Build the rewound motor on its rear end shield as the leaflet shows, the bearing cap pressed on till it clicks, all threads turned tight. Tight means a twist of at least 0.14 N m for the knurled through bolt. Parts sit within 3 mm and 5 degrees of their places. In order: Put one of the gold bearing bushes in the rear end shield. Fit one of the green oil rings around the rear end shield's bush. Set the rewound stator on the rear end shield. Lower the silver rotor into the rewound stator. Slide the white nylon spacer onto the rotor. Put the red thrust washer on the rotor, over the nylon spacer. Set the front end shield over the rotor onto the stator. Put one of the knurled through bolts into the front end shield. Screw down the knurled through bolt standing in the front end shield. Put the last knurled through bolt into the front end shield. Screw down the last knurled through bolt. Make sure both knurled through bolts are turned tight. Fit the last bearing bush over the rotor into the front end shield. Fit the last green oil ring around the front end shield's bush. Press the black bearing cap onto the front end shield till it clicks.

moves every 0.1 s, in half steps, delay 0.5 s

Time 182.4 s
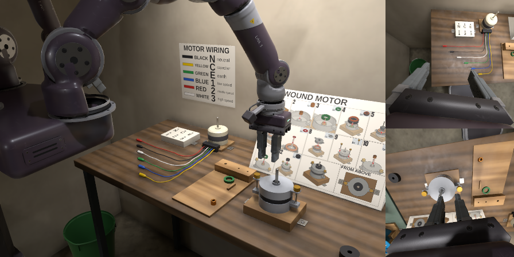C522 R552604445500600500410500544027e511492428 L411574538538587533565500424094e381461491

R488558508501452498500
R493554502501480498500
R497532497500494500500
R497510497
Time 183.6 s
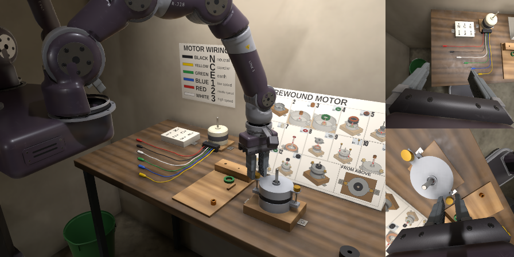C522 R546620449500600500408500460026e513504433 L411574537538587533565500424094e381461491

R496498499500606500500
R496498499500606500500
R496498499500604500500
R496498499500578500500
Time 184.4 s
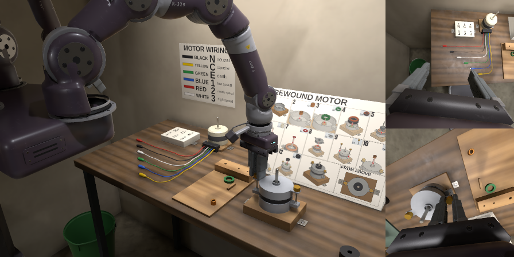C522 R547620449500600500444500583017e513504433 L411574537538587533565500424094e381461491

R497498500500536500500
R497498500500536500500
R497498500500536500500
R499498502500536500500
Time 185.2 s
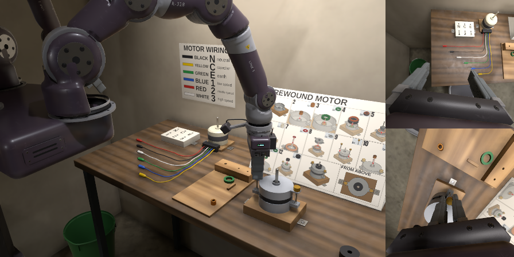C522 R546620449500600500506500600017e513504433 L411574537538587533565500424094e381461491

hold
hold
R497498500500544500500
R497498500500588500500
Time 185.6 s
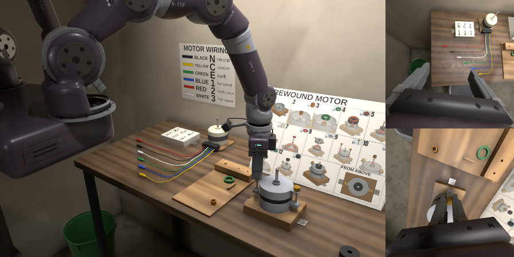C522 R546620449500600500512500599017e513504433 L411574538538587533565500424094e381461491

R497498500498606499500
R498498499498606499500
R498498499500592500500
R497498497500572500500
R497498497500542500500
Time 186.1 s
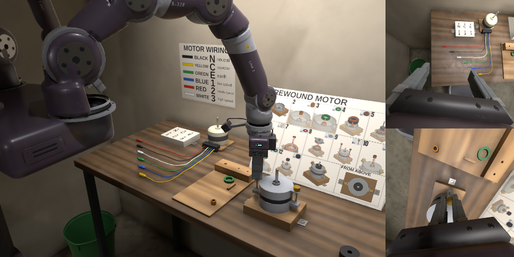C522 R546620449500600500532500595017e513504433 L411574537538587533565500424094e381461491

R497498497500514500510
R497498497500502500508
hold
hold
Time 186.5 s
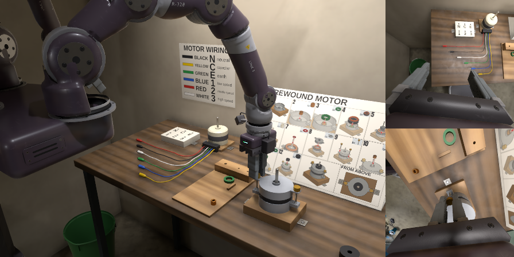C522 R546620449500600500583500556017e513504433 L411574538538587532565500424094e381461491

R500494500
R501472498500496500500
R507450492500488500500
R523440480500468500503
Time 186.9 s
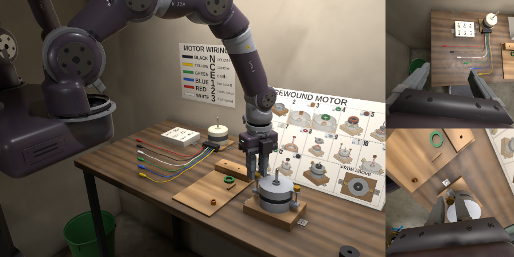C522 R546620449500600500592500540025e513504433 L411574537538587533565500424094e381461491

R539444468500444500500
R554456457500426500500
R561474452500418500500
R563494452500414500500
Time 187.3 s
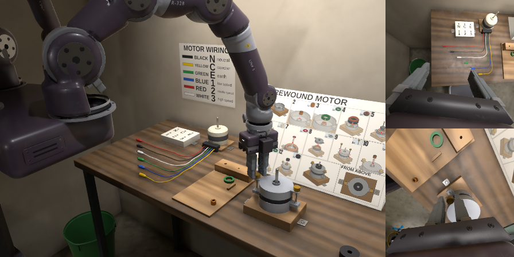C522 R546618449500600500591500541025e512502432 L411574538538587533565500424094e381461491

R559512454500416500500
R547534461500432500500
R534550471501450498500
R519556485500470497500
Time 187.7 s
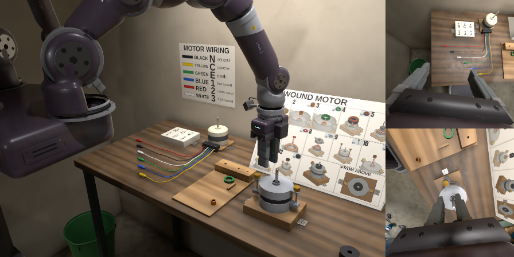C522 R556606441500600500564500576028e514496425 L411574537538587532565500424094e381461492

R505554494
R498534499
R497510500501500498500
R497498500
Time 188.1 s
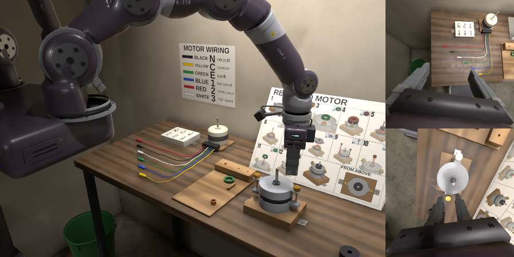C522 R568610432499600500515500599028e521506419 L411574537538587533565500424094e381461492

hold
hold
hold
R497498500500546500472
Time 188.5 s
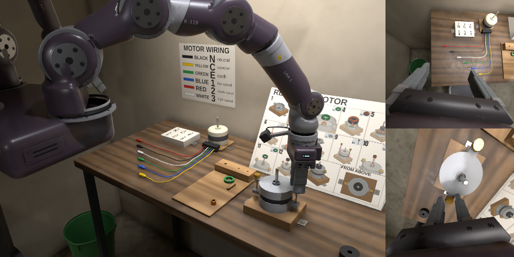C522 R570620431500600500506500600028e522513419 L411574537538587533565500424094e381461491

R497498500500592500500
R497498500498612499500
R497498500498608499500
R497498500500476500500
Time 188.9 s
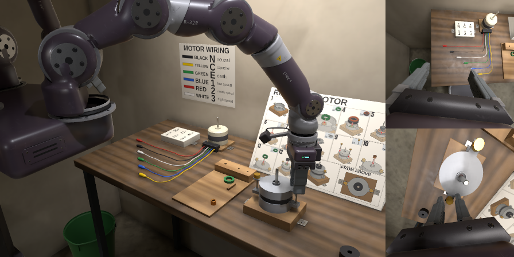C522 R570620431500600500506500600028e522513419 L411574537538587533565500424094e381461491

hold
hold
hold
hold
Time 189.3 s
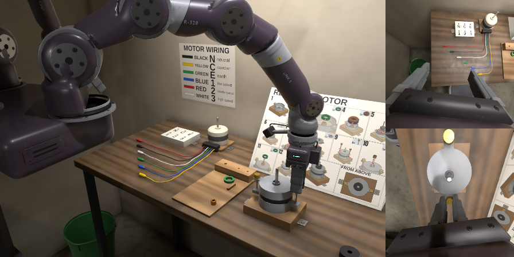C522 R570620431500600500564500577017e522513419 L411574537538587533565500424094e381461491

R498498499500544500500
R498498499500588500500
R498498499500608500500
R497498500500606500500
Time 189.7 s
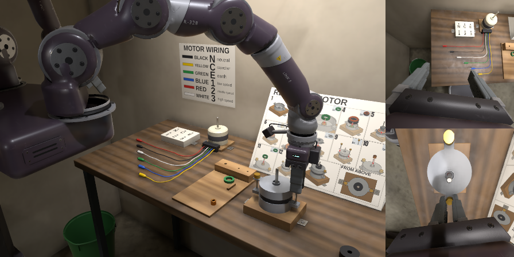C522 R569620431500600500547500588017e522513419 L411574537538587533565500424094e381461492

R497496500500592500500
R499496502498572499500
R498498499498542499500
R498498499500514500510
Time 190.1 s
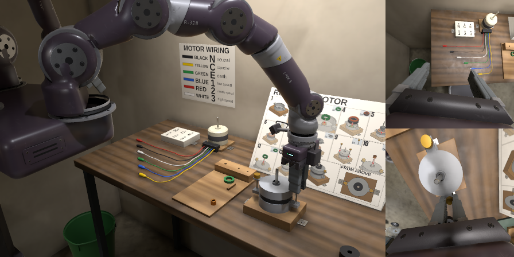C522 R570620430500600500584500554017e522513419 L411574537538587533565500424094e381461491

R498498499500502500508
hold
R497498500
R497492500
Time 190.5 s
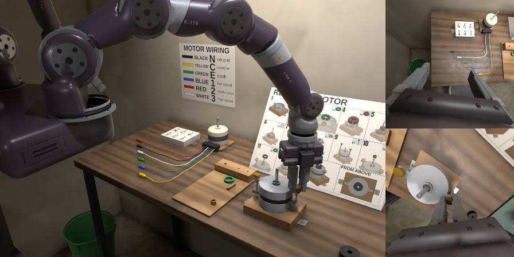C522 R569620431500600500600500506017e522513419 L411574537538587533565500424094e381461491

R494470500
R492446501503502500508
R479434506506504500500
R460438510507508501500
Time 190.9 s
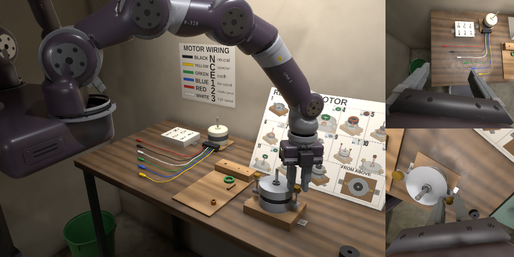C522 R570620431500600500600500504025e522513419 L411574537538587533565500424094e381461491

R436456518513514501500
R417478525518520500500
R403500529521522500500
R397516529521524500500
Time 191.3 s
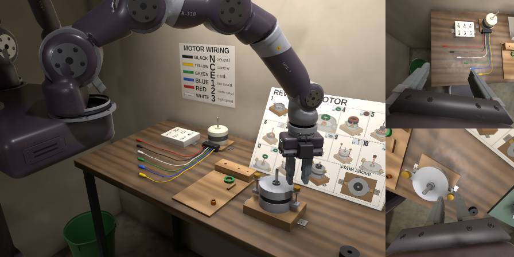C522 R569612431500600501600500502033e521507419 L411574537538587533565500424094e381461491

R396532528521524497500
R400542526521524497500
R404552525520524496500
R408558523520522496500
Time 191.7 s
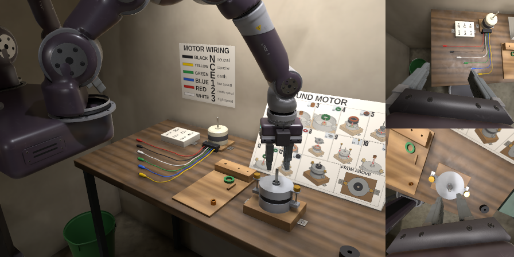C522 R552606437502599514599499489033e513492419 L411574537538587533565500424094e381461492

R423558518515518495500e423566488 Le502500501
R437556517514514496500e457554500
R448554513511510496500e489546509 Le502500501
R464554508508508497500e504546514 Le502498504
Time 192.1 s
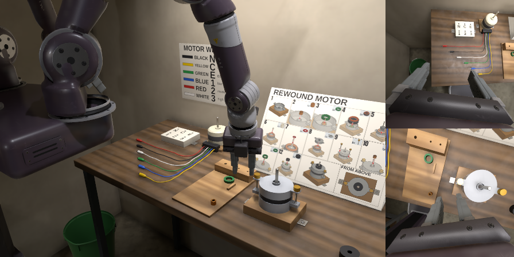C522 R531614443508596527596500472033e500496418 L411574538538587533565500424094e381461492

R476552503505506497500e508546512 Le503498505
R487530499e506530508
R494508498
R498498499
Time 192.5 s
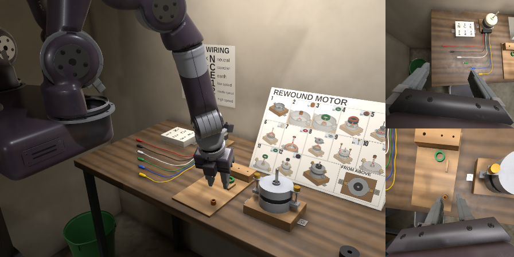C522 R517627447515592536592500461033e490507419 L410574537538587533565500424094e382461492

hold
R500502500500502500488
R503510503
R503518505500500500500
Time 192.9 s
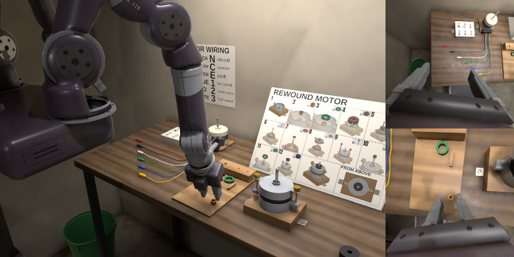C522 R514634448517591537591500459033e491514420 L411574538538587532565500424094e382460492

R503522505e515520510
R502520507
R502512504
R502504501
